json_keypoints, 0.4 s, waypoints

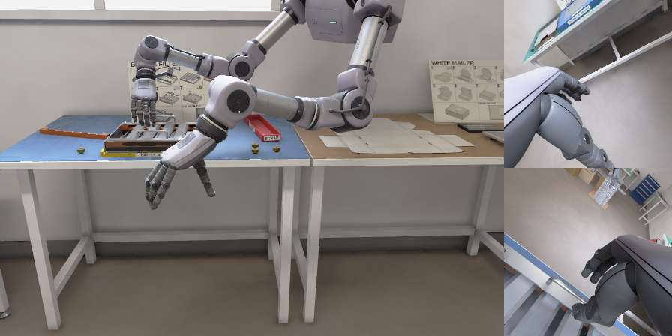R 602 -187 898, 0 0 -100, 17 99 0, 41, tips 15 19 125, 23 75 126, 5 75 125, -13 74 122, -34 75 110. L 594 424 885, 0 0 -100, -100 0 0, 96, tips 15 12 123, 26 -105 124, 5 -106 125, -16 -106 122, -40 -102 103. Base. Camera 695 1198 1225, -29 -89 -34, -95 30 1
{"right": {"points": [601.8, -186.6, 1018.1, 596.5, -216.9, 898.1, 607.0, -156.8, 898.0], "thumb": [14.9, 18.7, 124.7], "index": [23.0, 74.7, 125.7], "middle": [5.0, 74.6, 125.1], "ring": [-13.2, 74.5, 121.6], "little": [-33.9, 75.0, 109.6]}, "left": {"points": [593.9, 424.4, 1005.1, 535.9, 424.4, 885.1, 651.9, 424.4, 885.1], "thumb": [15.0, 12.0, 123.1], "index": [25.9, -105.4, 124.4], "middle": [5.0, -106.2, 125.3], "ring": [-16.1, -106.3, 121.7], "little": [-39.7, -102.0, 103.2]}, "base": [0.0, 0.0, 0.000]}

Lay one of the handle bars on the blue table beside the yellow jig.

{"right": {"points": [603.7, -185.5, 998.9, 599.7, -208.2, 878.9, 607.6, -163.3, 878.8], "thumb": [15.0, 27.9, 123.8], "index": [21.7, 65.9, 124.7], "middle": [5.0, 67.5, 125.1], "ring": [-13.1, 67.4, 121.6], "little": [-32.7, 69.7, 109.6]}, "left": {"points": [593.7, 424.5, 1005.1, 535.8, 424.5, 885.1, 651.8, 424.5, 885.1]}, "base": [0.1, 0.0, 0.000]}
